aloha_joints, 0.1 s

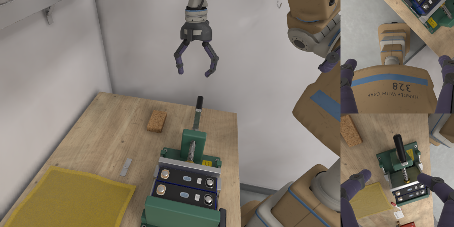R joints 139 -2 105 116 68 41 42, 271 -448 1225, 3 19 -98, -45 88 16, 72, tips 0 -50 146, 0 39 141. L joints 165 -22 -127 63 -19 90 -53, 279 -57 1411, 0 0 -100, 0 -100 0, 126, tips 0 75 146, 0 -74 147. Torso joints 656. Camera 657 -19 1574, -42 -60 -68, -84 55 3
[2.873, -0.379, -2.221, 1.100, -0.335, 1.579, -0.932, 1.00, 0.000, 0.075, 0.146, 0.000, -0.074, 0.147, 2.433, -0.034, 1.826, 2.033, 1.186, 0.722, 0.732, 0.57, 0.000, -0.050, 0.146, 0.000, 0.039, 0.141, 0.656]

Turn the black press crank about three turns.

[2.873, -0.379, -2.221, 1.101, -0.335, 1.579, -0.932, 1.00, 0.000, 0.075, 0.146, 0.000, -0.074, 0.147, 2.366, 0.036, 1.835, 2.047, 1.196, 0.668, 0.542, 0.43, 0.000, -0.042, 0.142, 0.000, 0.028, 0.131, 0.656]
